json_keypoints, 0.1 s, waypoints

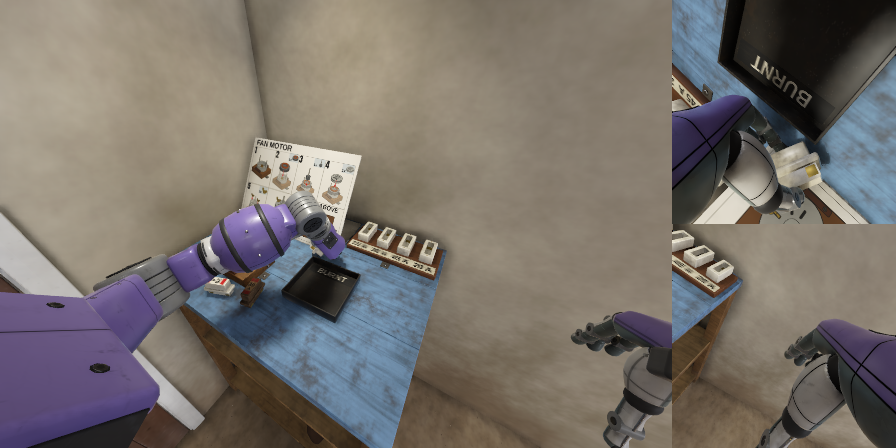R 434 -162 983, 0 0 -100, 100 0 0, 96, tips 15 -12 123, 21 106 124, 4 106 125, -13 107 122. L 589 346 863, 56 61 -56, -18 75 64, 25, tips 15 -19 124, 15 -75 125, 6 -43 74, -10 -40 65. Base. Head 31 35. Camera 175 46 1287, 70 43 -57, 52 -85 0
{"right": {"points": [434.0, -161.8, 1102.9, 375.7, -161.8, 983.1, 491.7, -161.7, 982.8], "thumb": [14.9, -12.0, 123.1], "index": [21.1, 105.6, 124.2], "middle": [3.9, 106.3, 125.3], "ring": [-12.6, 106.7, 121.6]}, "left": {"points": [521.9, 272.6, 930.1, 584.7, 362.7, 876.8, 592.7, 329.1, 848.3], "thumb": [14.8, -19.4, 124.3], "index": [15.1, -74.7, 124.9], "middle": [6.1, -43.5, 73.6], "ring": [-10.0, -39.9, 65.5]}, "base": [0.0, 0.0, 0.000], "head": [0.547, 0.603]}

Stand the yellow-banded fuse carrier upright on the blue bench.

{"right": {"points": [433.7, -161.8, 1102.7, 375.6, -161.8, 982.7, 491.6, -161.7, 982.7]}, "left": {"points": [522.0, 272.9, 932.3, 586.2, 357.2, 874.0, 591.4, 334.8, 855.0], "thumb": [16.8, -44.9, 118.2], "index": [18.0, -49.3, 118.9], "middle": [5.9, -43.5, 68.7], "ring": [-10.0, -40.2, 61.0]}, "base": [-0.2, 0.2, 0.001], "head": [0.530, 0.617]}
